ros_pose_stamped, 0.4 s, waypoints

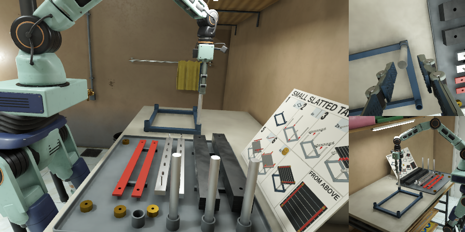R 566 260 221, 0 0 -100, 2 -100 0, 42. Base. Camera 473 -679 362, -2 96 -28, 100 4 5
pose: {position: {x: 0.5664, y: 0.2602, z: 0.2207}, orientation: {x: 1.000, y: 0.009, z: 0.001, w: 0.002}}
gripper: {position: 0.0418}
base: {forward: 0.0000, left: 0.0000, turn_left: 0.000}

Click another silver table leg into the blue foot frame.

pose: {position: {x: 0.5818, y: 0.1139, z: 0.2230}, orientation: {x: 1.000, y: 0.009, z: 0.002, w: 0.001}}
base: {forward: 0.0000, left: -0.0001, turn_left: 0.000}
